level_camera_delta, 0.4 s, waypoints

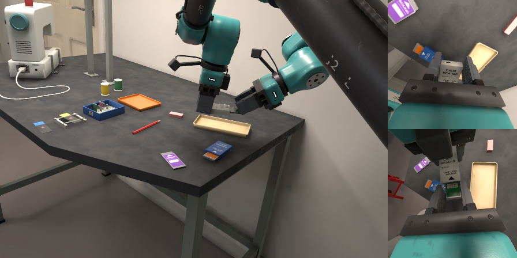R 155 271 765, -80 59 4, 5 -1 100, 33. L 55 283 767, -12 99 2, 5 -1 100, 45. Camera 391, 4 42 91, 100 -10 0

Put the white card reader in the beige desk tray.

R483499501500500502490 L504500500500500499489
